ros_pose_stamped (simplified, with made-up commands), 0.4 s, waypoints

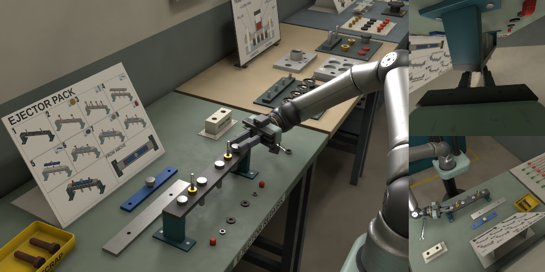R 513 -182 107, 31 95 -10, -95 31 0, 25. Camera 11 841 795, 44 -74 -50, -86 -52 1
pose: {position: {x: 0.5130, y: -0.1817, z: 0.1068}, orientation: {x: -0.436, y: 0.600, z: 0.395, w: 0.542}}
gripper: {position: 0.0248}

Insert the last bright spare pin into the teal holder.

pose: {position: {x: 0.5131, y: -0.1817, z: 0.0988}, orientation: {x: -0.436, y: 0.600, z: 0.395, w: 0.542}}
gripper: {position: 0.0000}
